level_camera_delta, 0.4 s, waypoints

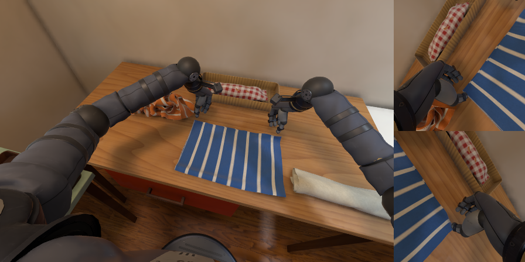R 307 513 422, 4 97 -26, -13 26 96, 30, tips 15 25 124, 21 69 125, 4 69 125, -12 70 122, -28 71 109. L 17 504 493, -15 97 -20, -57 -26 -78, 34, tips 15 -22 125, 21 -71 126, 4 -71 125, -12 -72 122, -28 -74 109. Base. Head 15 52. Camera 1409, 0 79 62, 100 0 0

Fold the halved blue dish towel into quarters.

R491472503500500500517t500492500i500508500m500508500r500508500l500508500 L494482498500500500513t500506500i500494500m500494500r500494500l500494500 B500500500
